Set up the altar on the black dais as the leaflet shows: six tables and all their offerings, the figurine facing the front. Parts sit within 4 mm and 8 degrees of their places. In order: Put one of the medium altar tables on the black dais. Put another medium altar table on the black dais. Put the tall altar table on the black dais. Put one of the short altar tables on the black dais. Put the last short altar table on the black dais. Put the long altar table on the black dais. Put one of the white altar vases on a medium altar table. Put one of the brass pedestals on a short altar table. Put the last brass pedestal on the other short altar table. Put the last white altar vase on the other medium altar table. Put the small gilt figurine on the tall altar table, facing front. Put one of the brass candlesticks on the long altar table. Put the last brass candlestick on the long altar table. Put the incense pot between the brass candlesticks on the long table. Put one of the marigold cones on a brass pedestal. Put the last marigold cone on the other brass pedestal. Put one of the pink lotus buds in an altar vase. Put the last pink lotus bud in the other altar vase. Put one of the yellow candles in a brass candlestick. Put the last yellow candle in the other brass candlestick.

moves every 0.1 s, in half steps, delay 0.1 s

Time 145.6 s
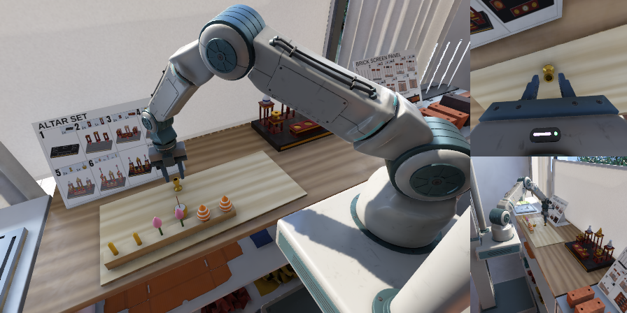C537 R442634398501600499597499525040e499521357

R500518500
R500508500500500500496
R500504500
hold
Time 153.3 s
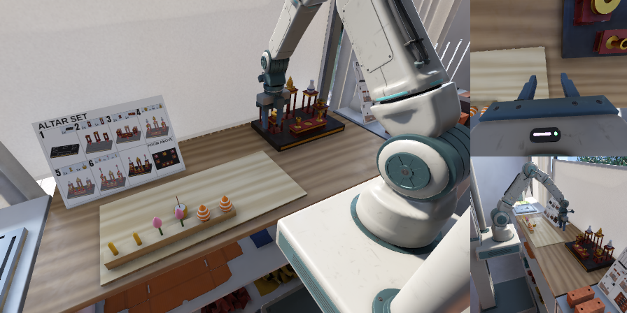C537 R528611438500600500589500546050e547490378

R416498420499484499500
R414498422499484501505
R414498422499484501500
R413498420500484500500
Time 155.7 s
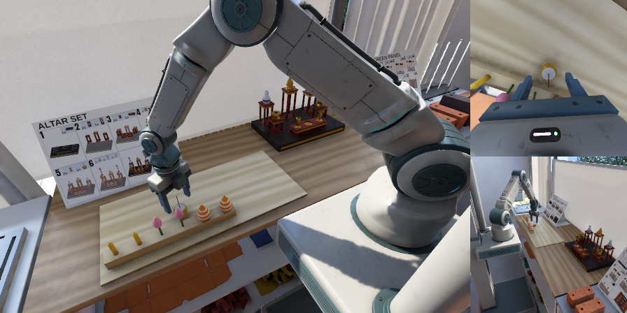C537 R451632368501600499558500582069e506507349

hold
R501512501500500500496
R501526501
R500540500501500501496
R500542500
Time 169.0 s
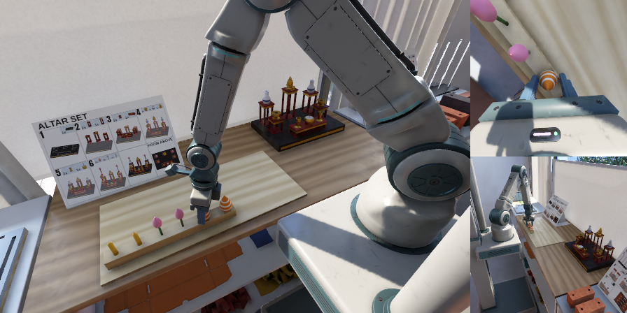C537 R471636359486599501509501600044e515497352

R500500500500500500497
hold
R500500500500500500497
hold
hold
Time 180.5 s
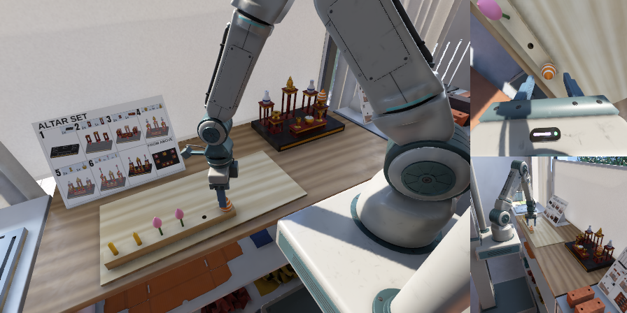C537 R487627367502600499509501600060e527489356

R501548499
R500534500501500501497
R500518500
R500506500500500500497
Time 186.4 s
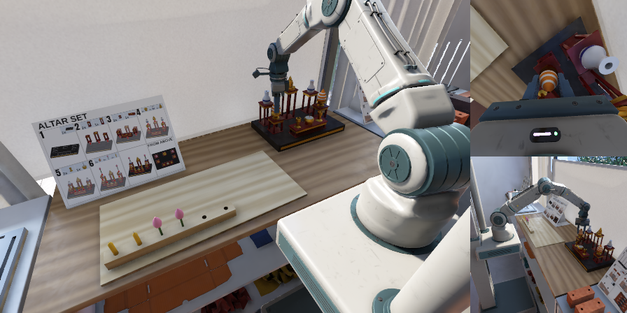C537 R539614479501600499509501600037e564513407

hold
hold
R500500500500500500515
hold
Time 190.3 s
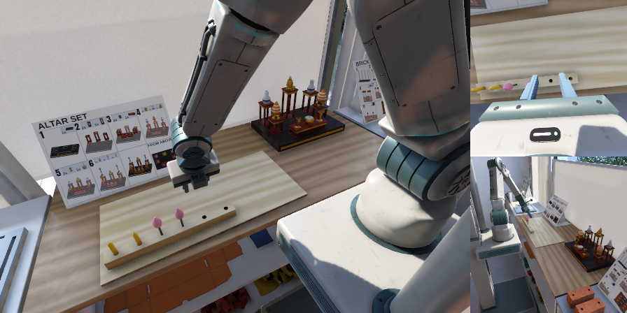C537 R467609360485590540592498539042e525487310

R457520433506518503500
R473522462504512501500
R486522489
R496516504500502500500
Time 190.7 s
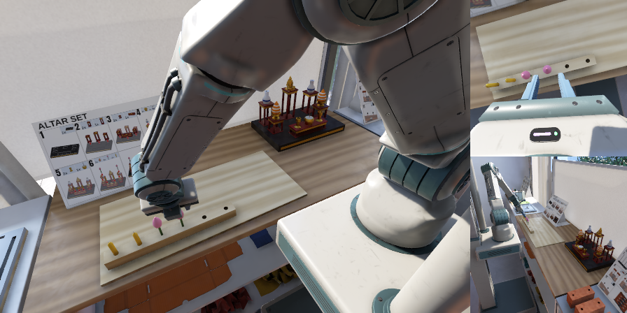C537 R458613347489588546596499526039e520496296

R499506504
hold
hold
hold
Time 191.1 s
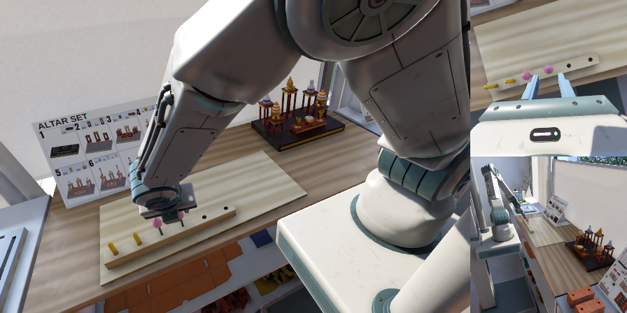C537 R457615347489588546597499525039e518498296

R499514510500500500497
R496532521501500501496
R493548530
R492552528500500500497
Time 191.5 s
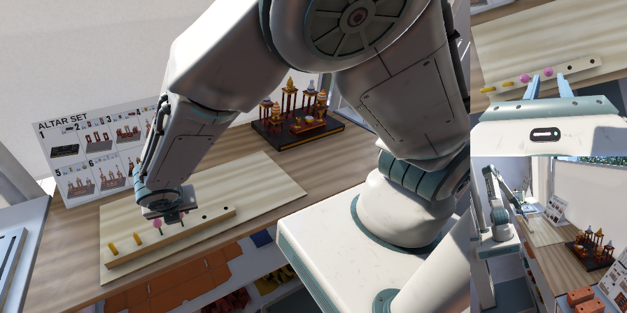C537 R457619350489588547597499525035e516500296

R495542523
R497530517
R500514508
hold
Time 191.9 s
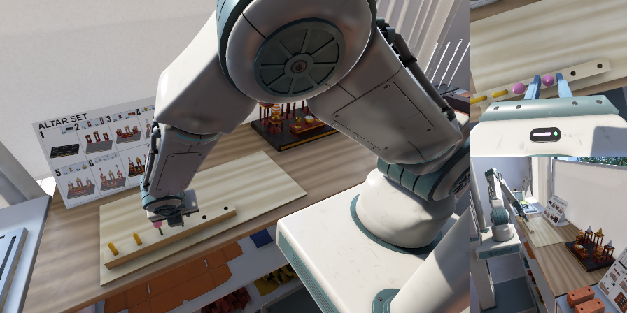C537 R456627354489588547597499525032e509506298

R500500500
R500500500500500500497
hold
R500500500500500500497
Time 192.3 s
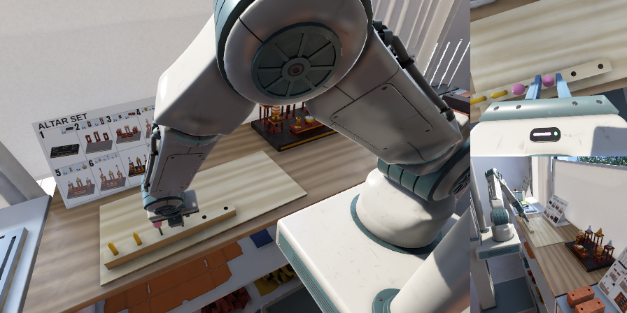C537 R456627354489588547597499525029e509506298

hold
R500500500500500500497
hold
R500498500500500500497
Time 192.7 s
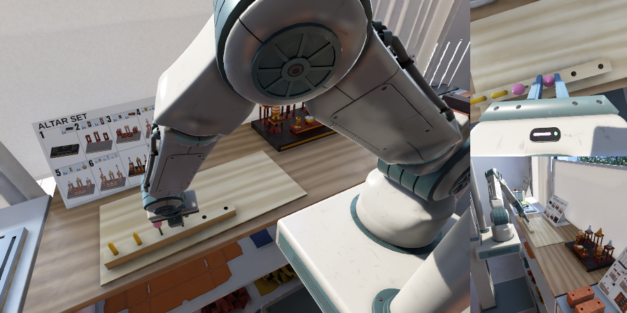C537 R456627354489588547597499526023e509506298

hold
hold
R501500501500500500496
R501500501500500500509
hold
R500500500
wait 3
R500484500
R500468500
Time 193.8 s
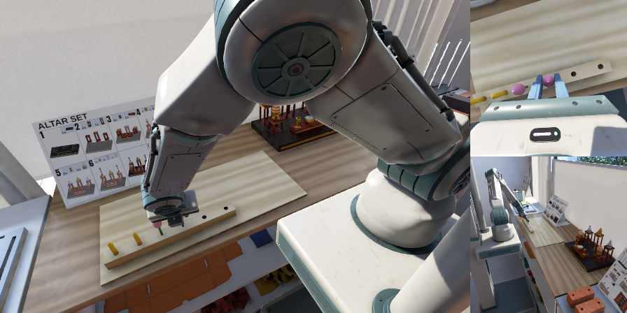C537 R456627354489588547597499525023e509506298

R500454500
R503454503
R513452515
R527452535
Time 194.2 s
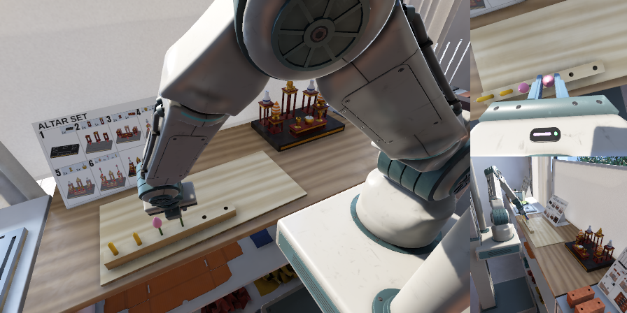C537 R456620354489588547597499526023e513501299

R546456559500502500500
R559464577
R568470591500504500500
R570474594
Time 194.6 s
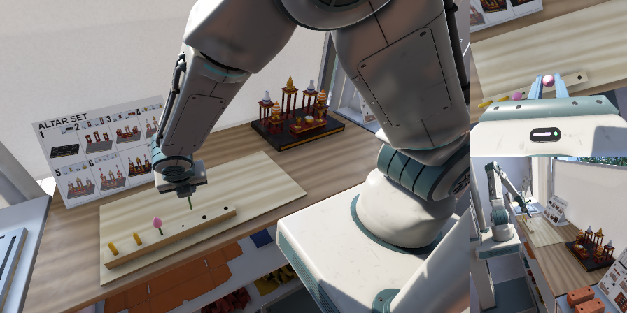C537 R464611364489588547597499525023e519493305

R570476594500504500500
R570476591
R570476594
R570476594501504499500
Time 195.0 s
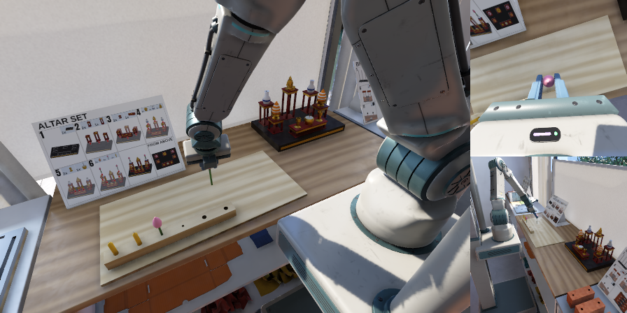C537 R478606383490588546597499523023e525486316

R570476594
R572476592
R572476592500502500500
R572476592500504500500
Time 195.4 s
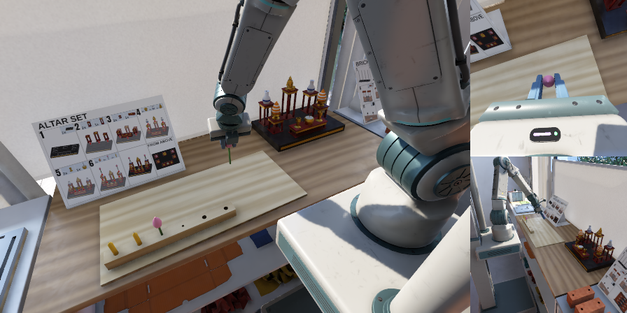C537 R492601402491588547598499521023e531482329

R569476593
R570476594501504501500
R570476594
R570476594
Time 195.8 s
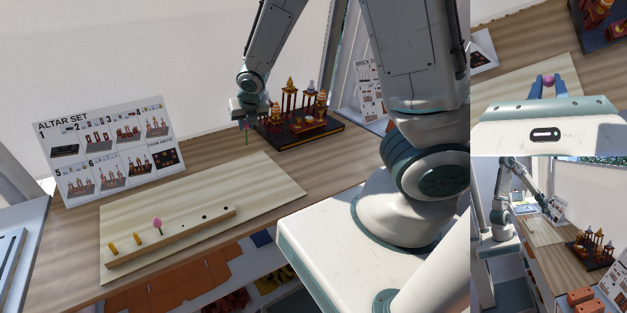C537 R507597420492588547598499519023e540478342

R572474592500502500500
R573474594500504500500
R572476592
R572476592501504499500
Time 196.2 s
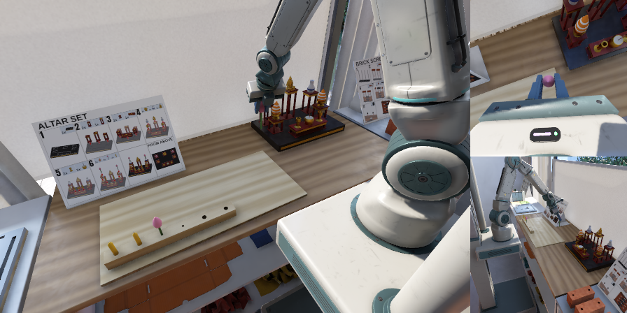C537 R521592439492588547598499518023e550477354

R573476594
R572476592500504500500
R572476592
R572476592
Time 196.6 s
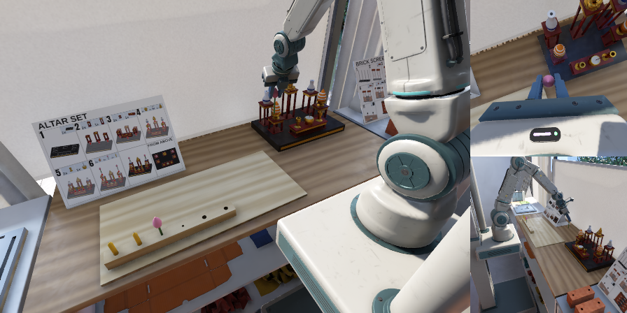C537 R535587457494588547599499515023e559479365

R573476591500502500500
R572476592500504500500
R570476591
R570476591503504500500
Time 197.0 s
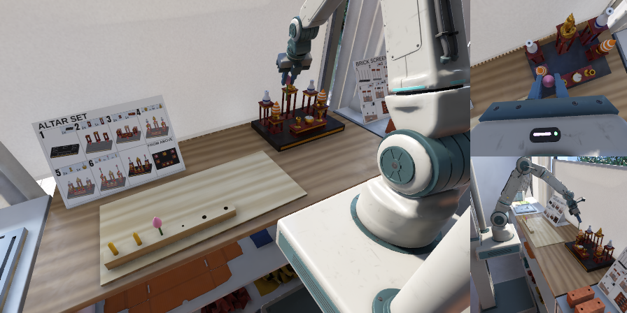C537 R550582476494588547599499514023e567483376

R570476591
R570476591500504500500e542540557
R570478591e542546560
R572478592
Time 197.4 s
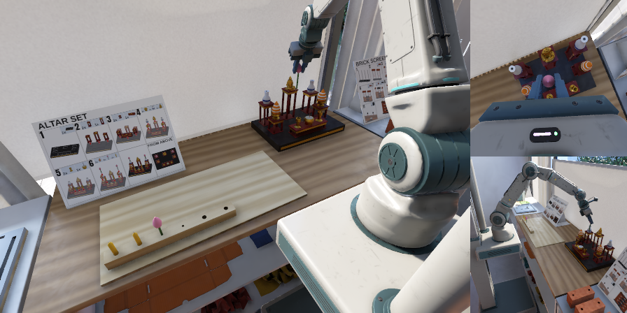C537 R563578494495588547599500512023e575490387

R570480591503502500500
R570484591503504500500
R568490588
R562498580500502500500
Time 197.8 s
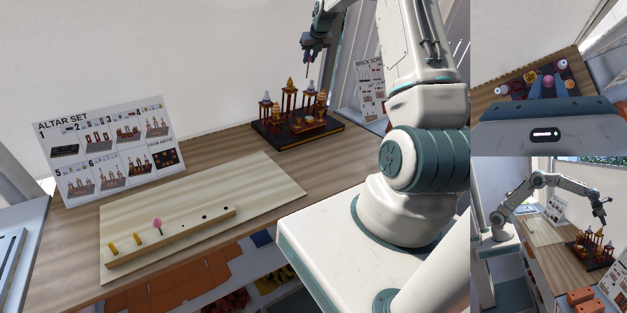C537 R578574513496588547600500510023e582502399

R545514557
R526526534
R510528515503502500500
R503524506
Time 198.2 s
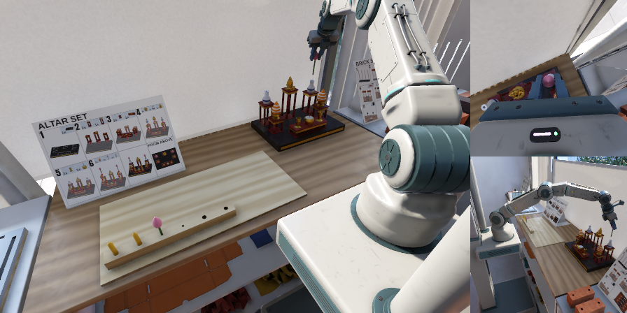C537 R588577525496588547600500509023e586517410

R500514500
R499506499
hold
hold
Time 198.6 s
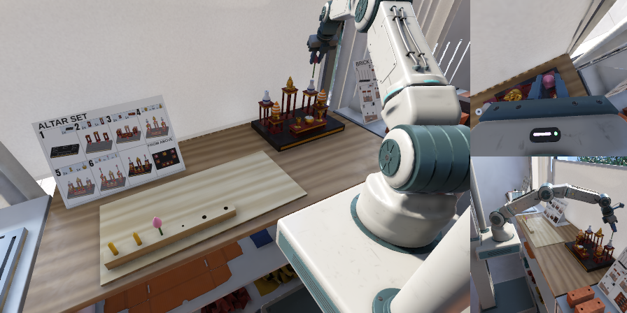C537 R588580526496588548600500508023e586518410

hold
R499508499
R499516496
R499518499
R500512500
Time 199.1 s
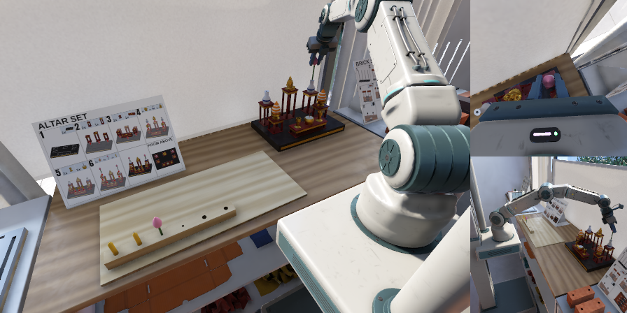C537 R588582525496588547600500508023e586517410

R501508501
R500506500
hold
hold
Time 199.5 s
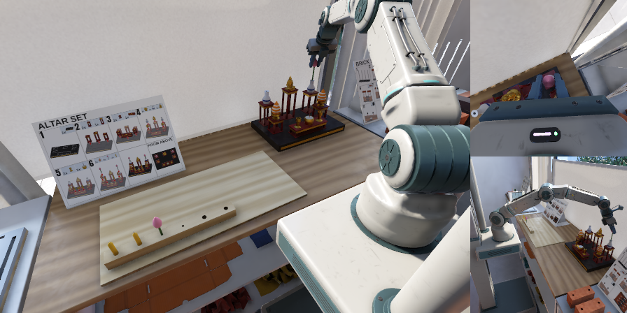C537 R588584526496588548600500508023e586518411

hold
R500508500
R500518500
R500526500
R500526500
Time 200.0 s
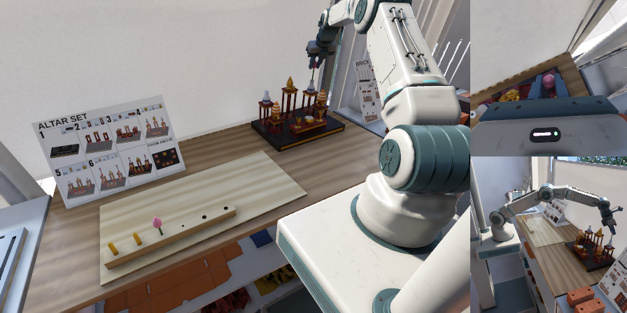C537 R588586526496588547600500508023e586518411

R500522500
R500516500
R500508500
hold
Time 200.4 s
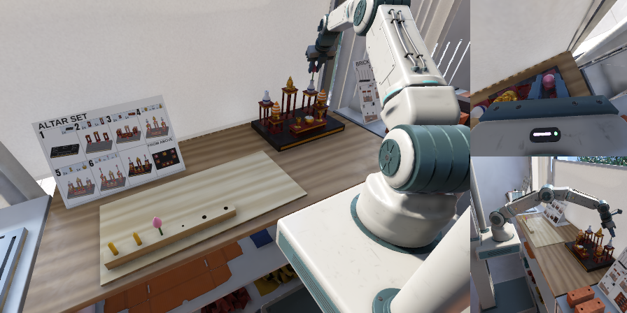C537 R588590526496588547600500508023e586520412

hold
R500500500499500499515
hold
R500500500500500500500
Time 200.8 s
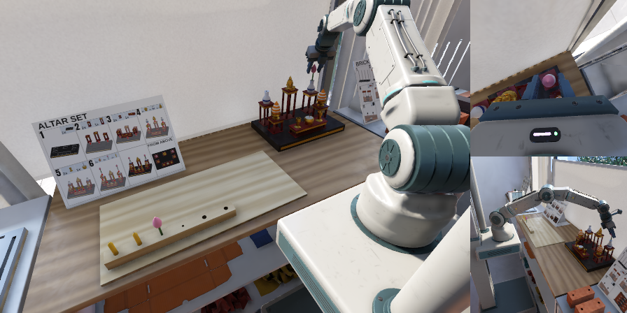C537 R588590526497588547600499508038e586520412

hold
hold
hold
R500484492
R501468482
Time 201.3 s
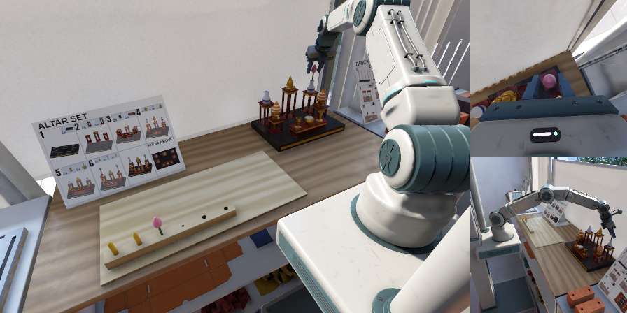C537 R588590526497588547600500508038e586520412

R502448472
R500442463
R485446452497498500500
R465458438497496500500
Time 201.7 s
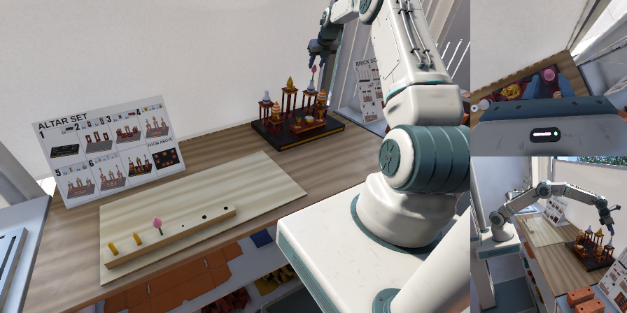C537 R588582521497588547600500508038e586511406

R444482426497494500500
R432500415496492499500
R427512409494492500500
R425516408494492500503
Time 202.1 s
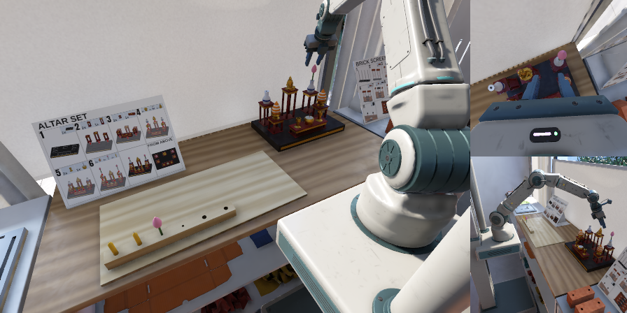C537 R578577506495589546599499512038e582497395

R425520410494492500500
R425520410494492497500
R425520410494492497500
R424520409494492500500
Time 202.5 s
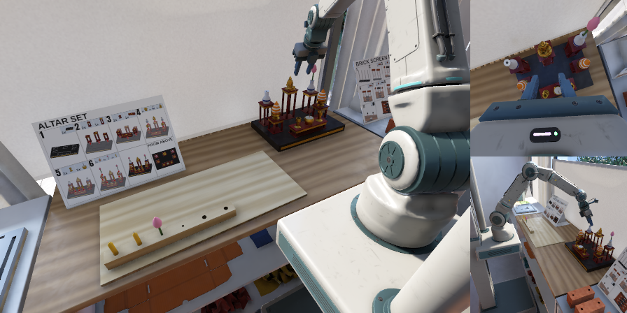C537 R563580488493590543598499517041e576488384

R425520410494492500500
R427520412494492500500
R425520410496492499500
R425520410496492499500
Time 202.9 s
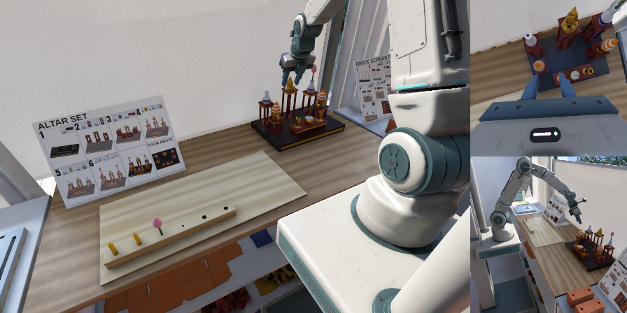C537 R548584470491592539597499523041e570482375

R425520410496492499500
R425520410494492500503
R425518410494492500500
R427518409494492497500
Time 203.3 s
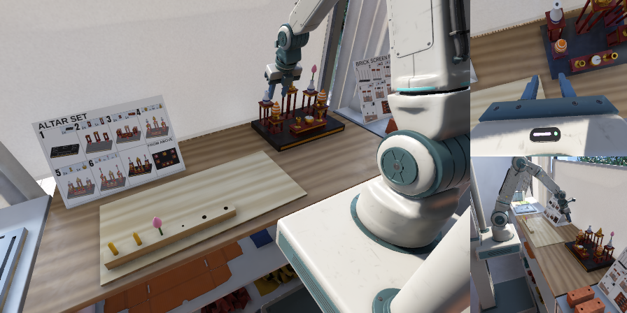C537 R533588452490593536596499528045e564478366

R424520409494492497500
R424520409496492499500
R425520410496492499500
R427518409496492499500
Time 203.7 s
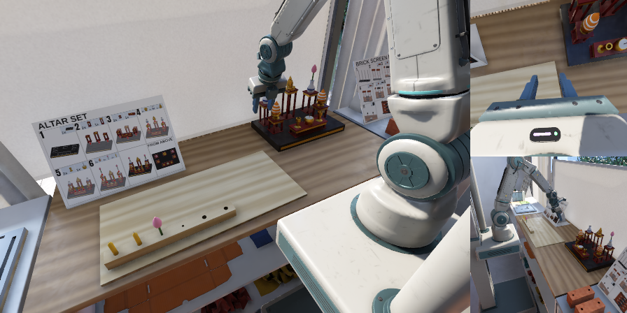C537 R518592433489594533594499533044e558477359

R425520410494492500500
R425520410494492500503
R427520409494492497500
R425520408494492497500
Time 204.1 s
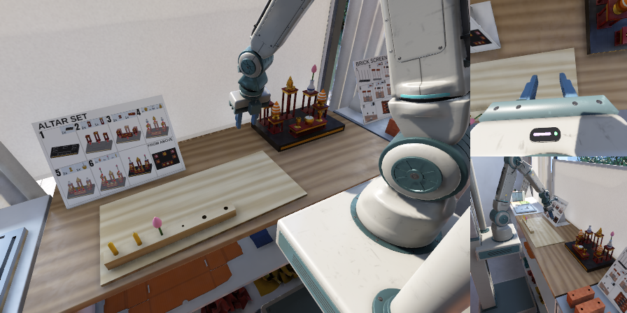C537 R503596415488595529592499538047e552476353

R425520410496492499500
R425518410496492499500
R427518409496492499500
R427518409496492499500
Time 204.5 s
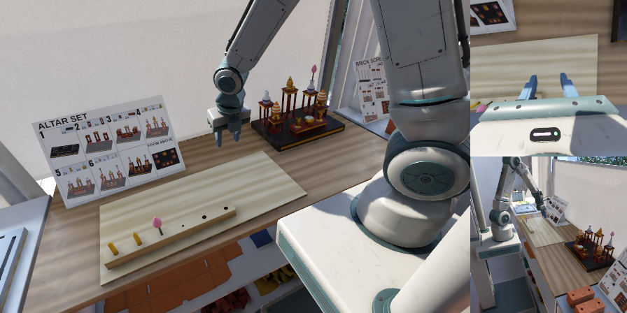C537 R488600397489596526590499543047e544478348

R427518409496492499500
R427520409496492499500
R424520409496492499500e453522485
R427520409494492497503
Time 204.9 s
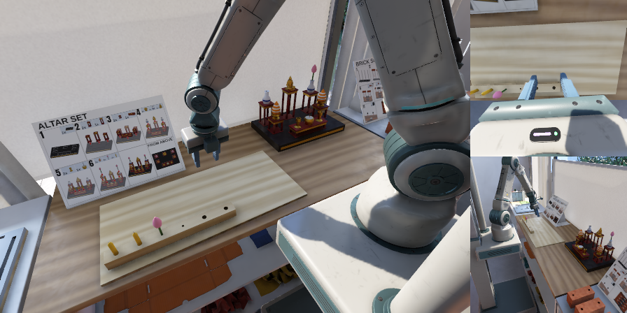C537 R473603379489597523588499548047e535481343

R428518410496492499500
R428518410496492499500
R428520410496492499500
R428524416496494499500
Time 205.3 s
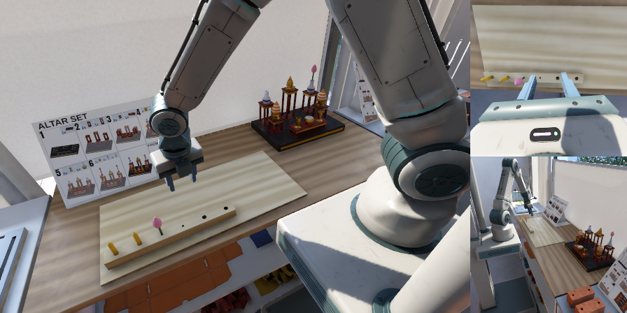C537 R458607361489597520585499553050e525486339

R437526427496494499500
R450528443
R471526469499496499500
R486524489
